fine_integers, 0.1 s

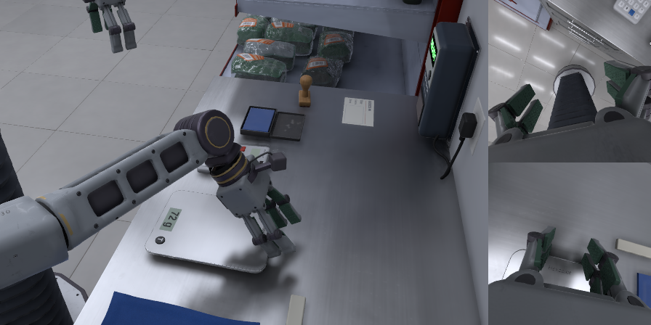R 582 -605 950, 41 -40 -82, -71 -70 -1, 60. L 501 -85 1136, 0 0 -100, 0 -100 0, 112. Camera 211 -1073 1574, 42 67 -62, 84 -54 -1
58243,-60501,94966,25848,-10837,8214,5984,50075,-8454,113595,-31403,-11,34,11199

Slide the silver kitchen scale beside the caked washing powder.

57102,-59573,94361,25939,-10769,7986,5953,50095,-8460,113584,-31398,-12,32,11200
